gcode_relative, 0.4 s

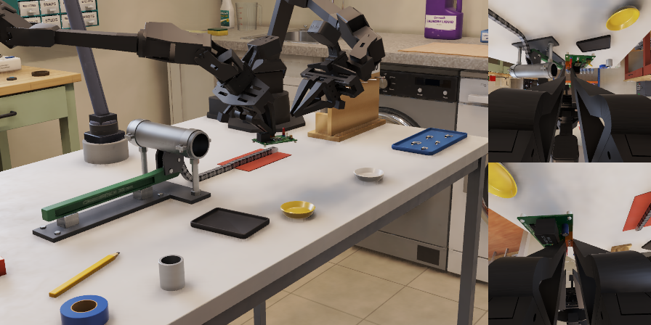R 450 58 127, 17 62 -77, -96 27 0, 7. L 468 110 155, -23 -85 -48, 96 -28 2, 10. Camera 1240 -815 422, -67 68 -29, 72 70 -3

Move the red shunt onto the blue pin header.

T1 G91 G1 X13.0 Y-18.8 Z-4.5 A-0.1 B0.8 C-9.5 S2.9
T2 G91 G1 X21.5 Y65.7 Z34.0 A0.0 B0.2 C0.9 S32.7
